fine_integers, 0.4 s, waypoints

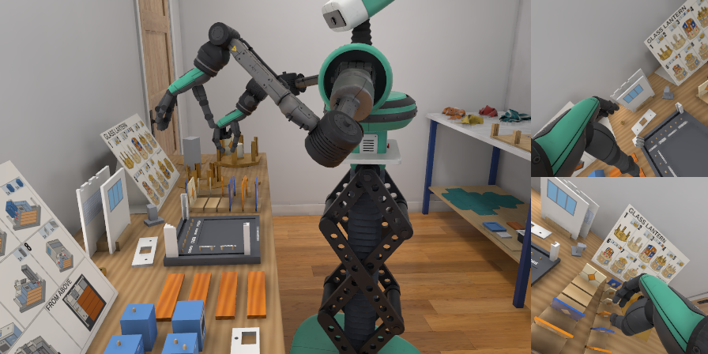R 430 67 184, 1 0 -100, 99 17 1, 17, tips 15 31 124, 24 62 125, 6 63 125, -10 41 66, -21 39 60. L 398 447 336, -1 1 -100, -99 -14 1, 96, tips 15 12 123, 21 -106 124, 4 -106 125, -13 -107 122, -28 -104 102. Base. Camera -20 1393 513, 23 -93 -30, -97 -23 -2
43014,6687,18424,20176,23994,126,1670,1473,3097,12433,2372,6234,12521,615,6300,12504,-1001,4050,6583,-2113,3869,5970,39822,44677,33624,23670,-20603,-193,9600,1510,1201,12308,2107,-10567,12423,400,-10620,12530,-1251,-10691,12154,-2805,-10440,10220,0,0,0

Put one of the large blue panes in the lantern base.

40156,13554,14826,20241,24053,-7,1669,1472,3107,12433,2374,6290,12524,618,6305,12502,-1008,3977,6505,-2127,3912,5934,39816,44685,33637,23665,-20600,-174,9600,1510,1201,12308,2107,-10567,12423,400,-10620,12530,-1251,-10690,12154,-2805,-10441,10220,0,19,4
